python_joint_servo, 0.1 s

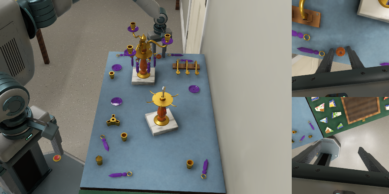R joints 110 47 -88 122 -70 96 -103, 478 -211 1180, 0 0 -100, 0 -100 0, 128. L joints 96 92 -146 70 112 -44 -73, 269 824 763, 0 0 -100, -66 -75 0, 46. Torso joints 768. Base. Camera 893 -414 1821, -35 61 -71, 87 50 0
right.servo_j([1.913, 0.817, -1.536, 2.132, -1.220, 1.683, -1.802])
right.gripper.move(0.128)
left.servo_j([1.678, 1.612, -2.543, 1.217, 1.955, -0.767, -1.272])
left.gripper.move(0.046)
torso.move(0.768)
base.move(0.000, 0.000, 0.000)

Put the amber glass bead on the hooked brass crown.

left.servo_j([1.677, 1.609, -2.546, 1.216, 1.960, -0.765, -1.274])
left.gripper.move(0.023)
